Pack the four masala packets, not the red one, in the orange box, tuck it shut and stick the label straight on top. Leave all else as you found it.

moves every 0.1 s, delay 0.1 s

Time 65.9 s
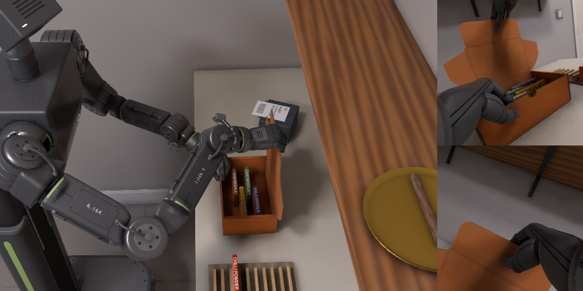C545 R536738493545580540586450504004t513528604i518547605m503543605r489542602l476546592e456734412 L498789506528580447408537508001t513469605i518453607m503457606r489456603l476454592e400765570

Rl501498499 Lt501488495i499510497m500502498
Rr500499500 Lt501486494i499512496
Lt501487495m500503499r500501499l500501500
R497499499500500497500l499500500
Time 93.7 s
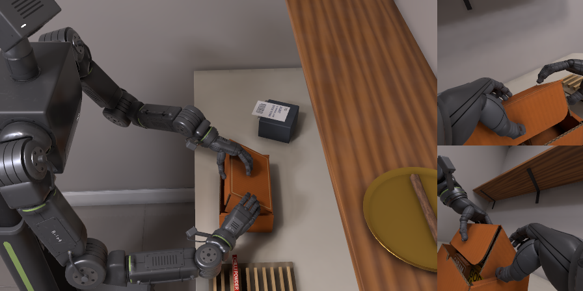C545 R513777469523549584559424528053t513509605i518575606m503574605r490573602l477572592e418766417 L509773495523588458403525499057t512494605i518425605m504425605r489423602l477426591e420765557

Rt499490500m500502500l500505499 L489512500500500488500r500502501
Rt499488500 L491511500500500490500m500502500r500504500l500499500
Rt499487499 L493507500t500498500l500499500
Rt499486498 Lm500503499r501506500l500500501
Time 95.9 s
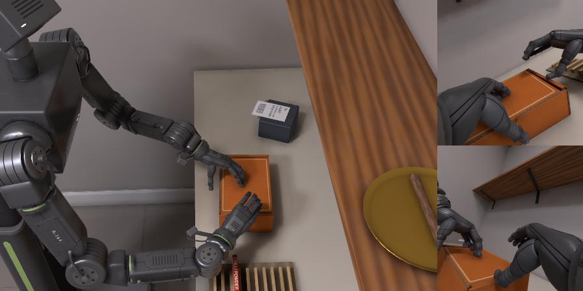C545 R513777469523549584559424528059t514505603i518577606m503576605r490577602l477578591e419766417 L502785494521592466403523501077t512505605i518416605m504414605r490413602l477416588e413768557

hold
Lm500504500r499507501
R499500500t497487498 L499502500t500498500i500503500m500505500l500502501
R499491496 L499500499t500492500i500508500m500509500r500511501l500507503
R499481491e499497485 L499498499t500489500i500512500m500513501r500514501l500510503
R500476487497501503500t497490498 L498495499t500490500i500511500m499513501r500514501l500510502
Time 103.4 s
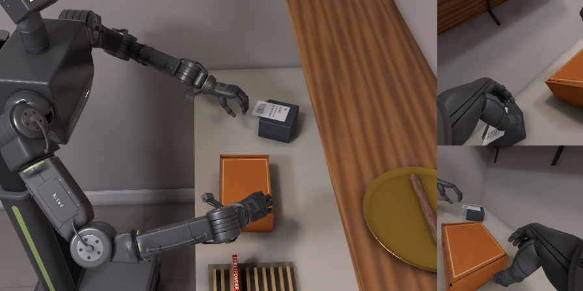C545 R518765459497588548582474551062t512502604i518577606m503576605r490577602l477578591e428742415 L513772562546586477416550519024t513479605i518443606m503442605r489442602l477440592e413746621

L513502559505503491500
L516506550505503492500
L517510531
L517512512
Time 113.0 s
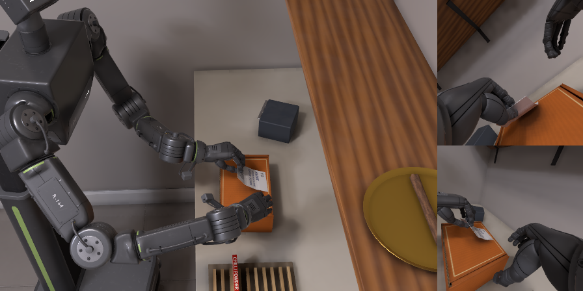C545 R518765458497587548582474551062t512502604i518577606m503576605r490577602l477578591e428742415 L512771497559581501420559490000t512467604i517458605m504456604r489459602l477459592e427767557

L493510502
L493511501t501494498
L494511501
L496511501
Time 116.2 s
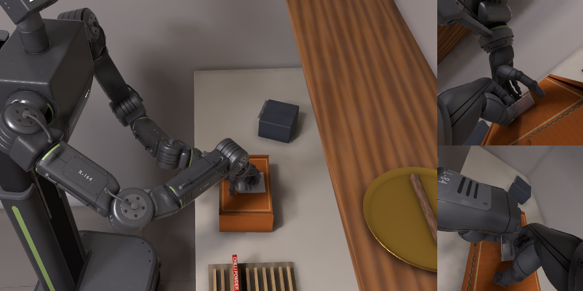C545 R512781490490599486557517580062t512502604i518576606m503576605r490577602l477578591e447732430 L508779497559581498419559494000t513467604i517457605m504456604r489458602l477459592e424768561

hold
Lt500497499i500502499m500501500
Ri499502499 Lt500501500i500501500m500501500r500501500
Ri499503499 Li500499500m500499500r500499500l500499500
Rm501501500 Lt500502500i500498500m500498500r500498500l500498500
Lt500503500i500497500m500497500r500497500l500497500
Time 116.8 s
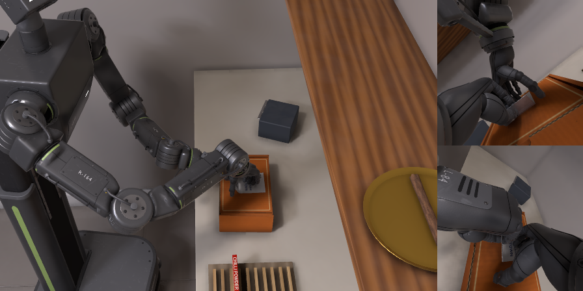C545 R512781490491599487557516580061t512502604i518575605m503576605r490577602l477578591e447732430 L508779497559581498419559494000t513467604i517456605m504455604r489457602l477458592e424768561

Lt500504500i500497500m500497500r500497500l500496500
Ri499503500m500502501 Lt500511501i500490500m500492500r500488500l500490500
Lt500513501m500492501l500490500
Lt499509501i500493500
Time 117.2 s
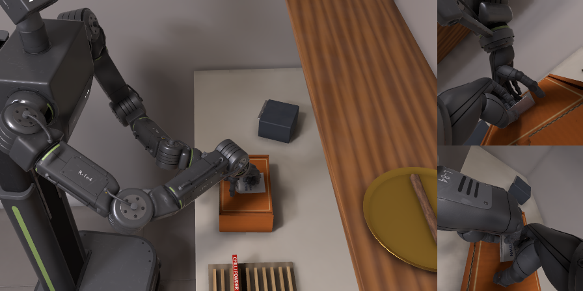C545 R512781490491599487557516580062t512502604i517577605m503576605r490577602l477578591e447732430 L508779497559581498419559494012t513473604i517449605m504449604r489449602l477451592e424768561

Ri500502501 Lt500502500l499494500
L499500500t500498500
Ri501501500 L497500500
L494500500m499499500l500499500
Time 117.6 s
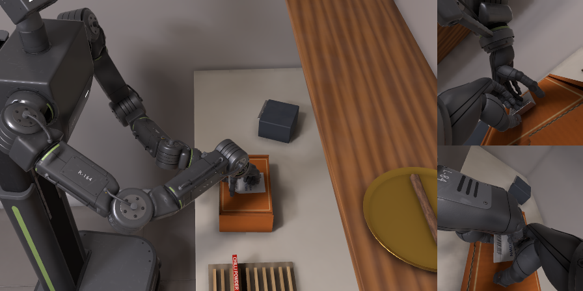C545 R512781490491599487557516580062t512502604i517578606m503576605r490577602l477578591e447732430 L508779497559581498419559494020t513478604i517445605m504445605r489444602l477443592e424768561

Rm500502501 L492499501
Ri501500500 L490499501
Rm500503501 L488499501
Ri500499500 L487500501
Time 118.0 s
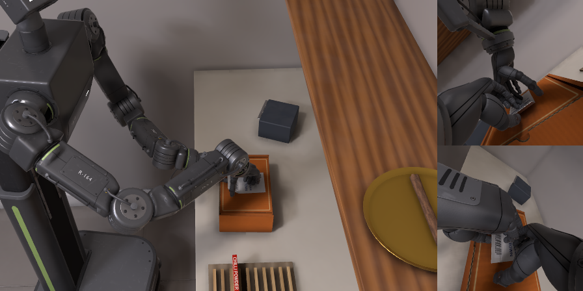C545 R512781490491599486557516580062t512502604i518578605m503576605r490577602l477578591e447732430 L505779497559581498419559494020t513477604i517445605m503444605r489444602l477443592e423769562

L486500501
L489500501
Ri500499500m500504501 L493500501
hold
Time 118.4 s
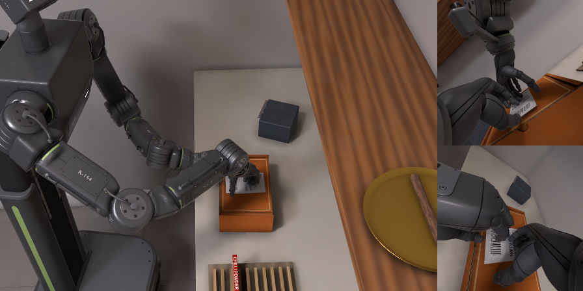C545 R512781490491599486557516580062t512502604i518577605m503576605r490577602l477578591e447732430 L501779497559581498419559494020t513477604i517445605m503444605r489444602l477443592e420770562

hold
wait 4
Rm500505500 L500500499
hold
hold
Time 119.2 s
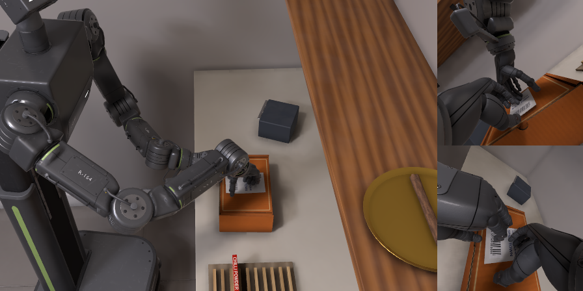C545 R512781490491599486557516580062t512502604i518577605m503576605r490577602l477578591e447732430 L501779497559581498419559494020t513477604i517445605m503444605r489444602l477443592e419770562

Rm500505501
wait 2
L497501498t500506500i500494500m500494500r500494500l500494500
L494503496t500511500i500488500m500489500r500490500l500490500
L493507494t500512500i500488500m500488500r500490500l500488500
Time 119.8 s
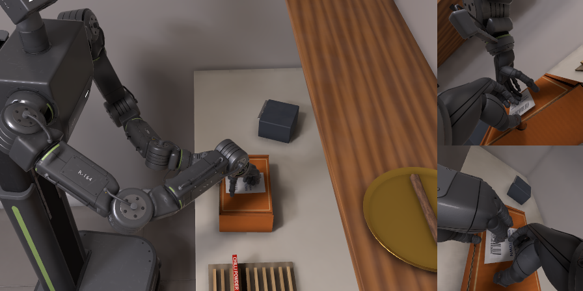C545 R512781490491599486557517580062t512502604i518577605m503576605r490577602l477578591e447732430 L501780496559581498419559494026t513480604i518441605m503441605r489441602l477439592e419770562

L493510494r500492500
L496514496
L499516498e501499500
L501517500
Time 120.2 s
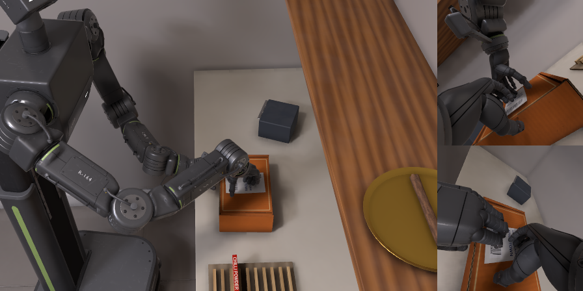C545 R512781490491599486557516580062t512502604i518577605m503576605r490577602l477578591e447732430 L499783494559581498419559494045t513489604i518432605m503431605r489431602l477429592e418770561

Rm500505501 L502514501
L502511501
L501507500
R502502500 L501504500
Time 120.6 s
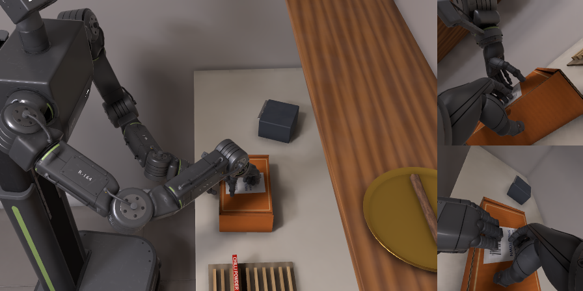C545 R512781490491599486557516580062t512502604i518577605m503576605r490577602l477578591e447732430 L500788494559581498419559494046t513490604i518432605m503431605r489431602l477429592e418770561

R506502500 Lm501501500
R512502500 Lm501502500
R516502500 Lm501503500
R518502499m499506501
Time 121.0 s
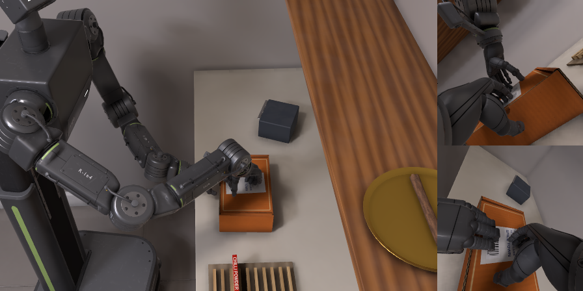C545 R514781490491599486557517580062t512502604i518577605m504576605r490577602l477578591e448732432 L500788494559580498420559494048t513490604i518431605m503429605r489431602l477429592e418770561

R518502499m499507501 Lm501504500
R516502499499501501500 Lm501504501
R513502499m498507501 Li500501500m501505501
R509502499
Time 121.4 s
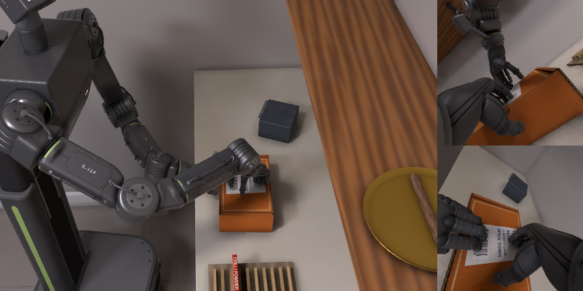C545 R520781490490599486557517580062t512502604i518577605m504576605r490577602l477578591e451730436 L500788494560580498420559494047t513490604i518431605m503429605r489431602l477429592e418770561

Rm498507501 Lm500505500
Rm498507501
Lm500506500
hold
hold
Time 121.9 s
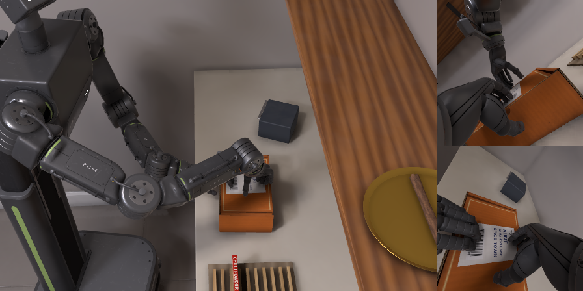C545 R522781490490599486557517580062t512502604i518577605m503577606r490577602l477578591e452729438 L500788494560580498420559494047t513490604i518432605m503430605r489431602l477429592e418770561

R499491499t500496500i500504500m499511500r500504500l500503499 L499492501t500506500i500494500m501500500r500494500l500496500
R499479498500501501500 L497480501t500511500i500488500m501493500r500489500l500492498
R497468491503503500500m499509499 L495465505t500511500m501490500r500490500l500493498
R494463483506506500500m501497499 L493456511499501501500m500491500l500494498e503500509
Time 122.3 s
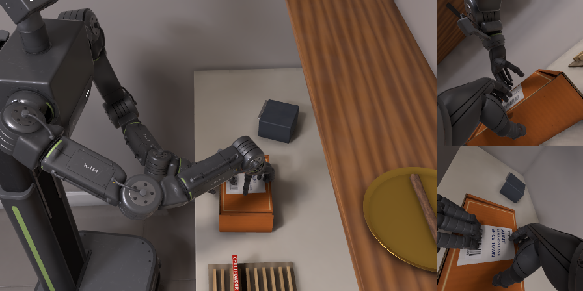C545 R522778490490599486558517580073t512498604i518580605m502587606r490581602l477581590e452729437 L500785494559581498419559494060t513497605i518423605m504426606r489423603l477424591e418770561

R489468473510509500500m501493499 L494457524496504502500l500498499e503499525
R488477466513511500500 L497464537493507503500l500498499e502498541
R487484461515513500500 L500472547491510504500e500495555
R488487460516513500500 L500477552490510504500l500499500e499491562
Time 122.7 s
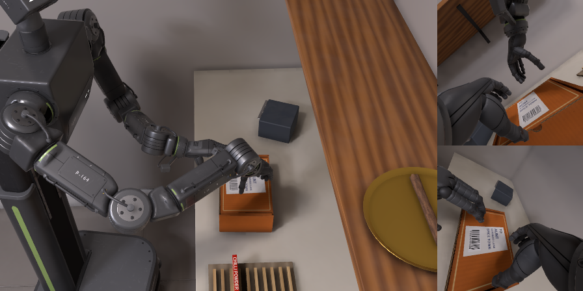C545 R519768481490599499566508575070t512498604i518581605m503582605r490581602l477581589e448727427 L498771502556582491417556495070t513502604i518420605m504420606r489419602l477419589e419770568

R487487459516514500500 L500479554490510504500
R487487460516513500500 L500480553491510504500
R488488464514512500500 L500482547492509503500
R490491470512510500500 L500485538493508503500
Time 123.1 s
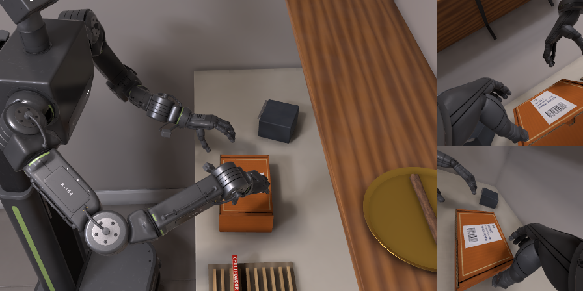C545 R515763468491598519577494564070t512498604i518581605m503581605r490581602l477581589e437730413 L498765520550583475414551500070t513502604i518420605m504420606r489419602l477419589e418766589

R493494481 L500490524
R496497491504503501500
hold
R499500500
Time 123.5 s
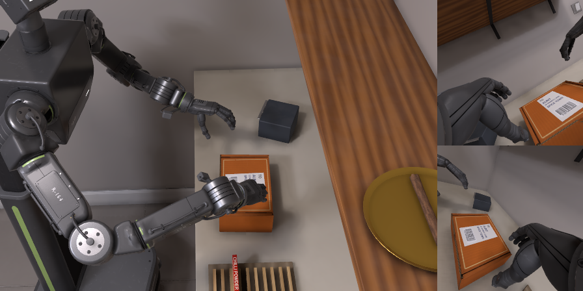C545 R514761462493596528581489557070t512498604i518581605m503581605r490581602l477581589e430731408 L498762527547583468413550502070t513502604i518420605m504420606r489419602l477419589e417760602

hold
hold
hold
hold
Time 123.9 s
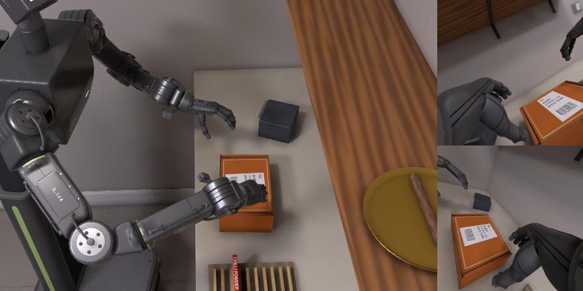C545 R514761462492596528581490557070t512498604i518581605m503581605r490581602l477581589e430731408 L498762527547583468413550502070t513502604i518420605m504420606r489419602l477419589e417760602

hold
hold
hold
hold
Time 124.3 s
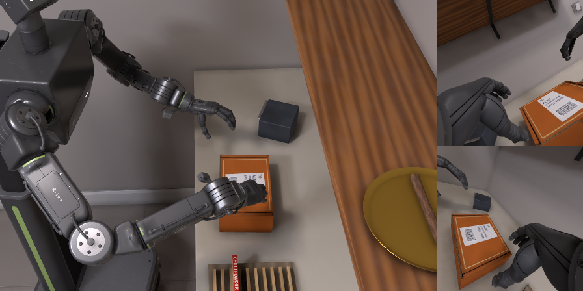C545 R514761462492596528581490557070t512498604i518581605m503581605r490581602l477581589e430731408 L498762527547583468413550502070t513502604i518420605m504420606r489419602l477419589e417760602

done
